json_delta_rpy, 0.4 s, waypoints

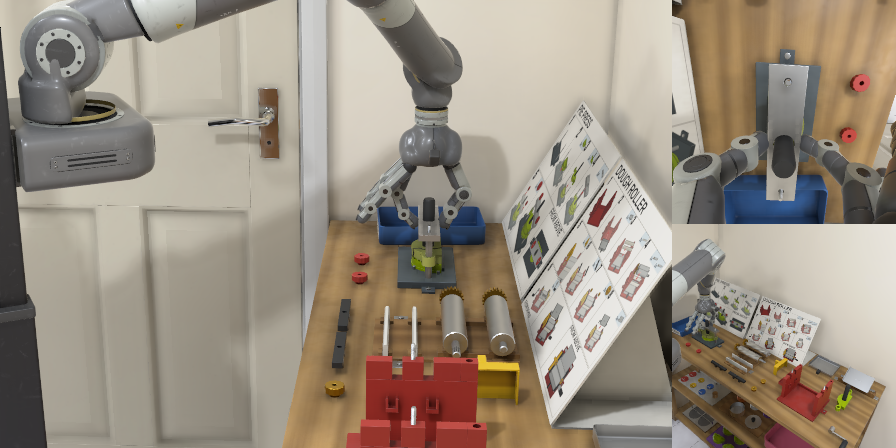R 697 50 905, 0 0 -100, -88 47 0, 32, tips 0 -29 175, 30 120 161, 0 26 177, -30 119 162. Base. Camera -260 -1647 1551, 39 86 -32, 91 -41 0

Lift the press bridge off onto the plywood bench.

{"arm": {"position": {"x": 0.6, "y": -0.1, "z": 25.6}, "rotation": {"roll": 0.3, "pitch": 0.1, "yaw": 0.3}, "grip": 0.11, "thumb": {"thumb_x": 0.0, "thumb_y": 19.0, "thumb_z": -6.0}, "index": {"index_x": 0.0, "index_y": -13.2, "index_z": 8.9}, "middle": {"middle_x": 0.0, "middle_y": -28.0, "middle_z": -11.0}, "ring": {"ring_x": 0.0, "ring_y": -12.3, "ring_z": 8.2}}, "base": {"forward": 0.6, "left": 0.0, "turn_left": 0.0}}
